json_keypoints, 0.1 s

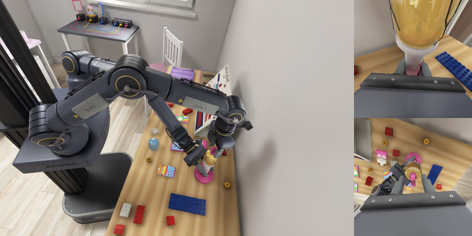R 631 -286 223, 0 0 -100, 3 -100 0, 46. L 640 -298 53, 53 -74 -41, -81 -59 0, 33. Base. Camera 368 -629 794, 18 67 -72, 98 -17 8
{"right": {"points": [631.1, -286.2, 343.0, 629.7, -252.8, 223.1, 631.8, -318.6, 222.9]}, "left": {"points": [575.8, -209.6, 101.9, 618.1, -314.1, 52.7, 661.3, -282.9, 52.6]}, "base": [0.0, 0.0, 0.000]}

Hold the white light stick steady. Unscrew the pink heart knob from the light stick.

{"right": {"points": [630.7, -285.8, 342.9, 630.2, -273.3, 222.8, 631.0, -299.1, 222.9]}, "left": {"points": [575.8, -209.7, 101.7, 631.5, -304.4, 52.4, 647.8, -292.7, 52.4]}, "base": [-0.2, -0.2, 0.000]}
